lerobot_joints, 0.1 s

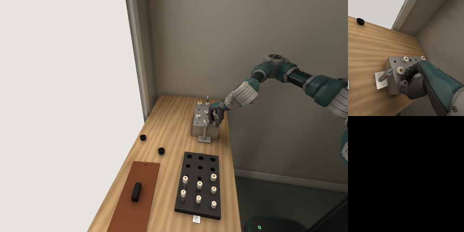R joints 98 62 -99 124 -123 98 -73, 489 -258 945, -1 -1 -100, 68 -73 0, 13, tips 15 32 124, 24 59 126, 6 61 126, -10 43 56, -22 42 51. Torso joints 640. Base. Camera 583 391 1439, 13 -80 -59, -99 -15 -1
{"j1.pos": 98.2, "j2.pos": 62.3, "j3.pos": -99.3, "j4.pos": 123.7, "j5.pos": -123.1, "j6.pos": 98.3, "j7.pos": -73.4, "grip.pos": 13, "thumb_x.pos": 15.2, "thumb_y.pos": 31.8, "thumb_z.pos": 124.5, "index_x.pos": 24.1, "index_y.pos": 58.9, "index_z.pos": 125.8, "middle_x.pos": 6.3, "middle_y.pos": 60.5, "middle_z.pos": 125.7, "ring_x.pos": -10.1, "ring_y.pos": 43.0, "ring_z.pos": 55.8, "little_x.pos": -21.7, "little_y.pos": 41.6, "little_z.pos": 50.8, "t1.pos": 639.7, "forward.pos": 0.0, "left.pos": 0.0, "turn_left.pos": 0.0}

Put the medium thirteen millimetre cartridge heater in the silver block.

{"j1.pos": 98.5, "j2.pos": 62.3, "j3.pos": -99.1, "j4.pos": 123.7, "j5.pos": -122.9, "j6.pos": 98.5, "j7.pos": -73.5, "grip.pos": 16, "thumb_x.pos": 15.2, "thumb_y.pos": 31.4, "thumb_z.pos": 124.3, "index_x.pos": 24.1, "index_y.pos": 60.9, "index_z.pos": 125.8, "middle_x.pos": 6.3, "middle_y.pos": 62.5, "middle_z.pos": 125.7, "ring_x.pos": -10.2, "ring_y.pos": 43.3, "ring_z.pos": 55.6, "little_x.pos": -21.2, "little_y.pos": 41.1, "little_z.pos": 51.4, "t1.pos": 639.7, "forward.pos": 0.0, "left.pos": 0.0, "turn_left.pos": 0.0}
